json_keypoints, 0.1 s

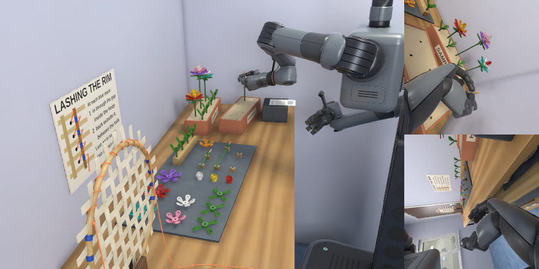R 217 -57 941, -34 83 44, 64 55 -53, 50, tips 17 13 124, 27 79 125, 6 80 125, -16 80 121. L 597 -196 1045, 80 -61 2, -56 -72 41, 0, tips 17 -35 108, 24 -53 110, 6 -44 67, -13 -42 60. Base. Camera -25 1328 1491, 45 -79 -41, -88 -47 -5
{"right": {"points": [258.6, -156.4, 888.3, 194.9, -76.0, 959.7, 240.0, -37.6, 922.3], "thumb": [17.2, 13.4, 123.8], "index": [26.5, 79.5, 124.8], "middle": [5.6, 80.2, 124.7], "ring": [-15.6, 80.3, 121.2]}, "left": {"points": [501.5, -123.0, 1042.9, 591.4, -202.9, 1049.1, 602.5, -188.5, 1040.9], "thumb": [16.8, -34.6, 107.6], "index": [24.4, -52.6, 109.6], "middle": [5.6, -43.9, 67.5], "ring": [-13.4, -41.8, 60.0]}, "base": [0.0, 0.0, 0.000]}

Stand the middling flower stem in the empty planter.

{"right": {"points": [258.6, -156.4, 888.3, 194.8, -76.0, 959.7, 240.1, -37.5, 922.3], "thumb": [17.2, 12.8, 123.8], "index": [26.6, 79.0, 124.8], "middle": [5.6, 80.7, 124.7], "ring": [-15.9, 79.8, 121.1]}, "left": {"points": [501.5, -123.0, 1042.9, 588.6, -206.5, 1051.2, 605.3, -184.9, 1038.9], "thumb": [16.9, -25.1, 108.6], "index": [25.4, -64.6, 109.1], "middle": [5.6, -43.9, 71.5], "ring": [-13.4, -40.8, 64.0]}}
